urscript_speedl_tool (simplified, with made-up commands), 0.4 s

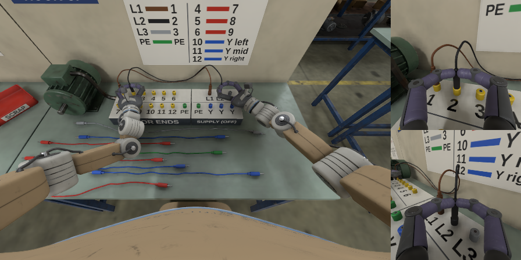R 109 461 531, -67 1 75, 75 1 67, 1, tips 0 -10 130, 0 7 132. L -283 461 532, -25 1 97, 97 -1 25, 2, tips 0 10 129, 0 -9 131. Base. Head 0 57. Camera 567, 0 84 54, 100 0 0

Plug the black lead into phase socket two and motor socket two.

right: speedl(in_tool([0.020, 0.002, -0.002, 0.00, 0.00, 0.00]), a=5)
right: rq_move(233)
right: set_thumb([0.000, -0.044, 0.018])
right: set_index([0.000, 0.063, 0.033])
left: speedl(in_tool([0.019, -0.001, 0.001, 0.00, 0.00, 0.00]), a=5)
left: rq_move(230)
left: set_thumb([0.000, 0.041, 0.015])
left: set_index([0.000, -0.055, 0.027])
set_base([0.000, 0.000, 0.000])
set_head([0.00, 0.00])
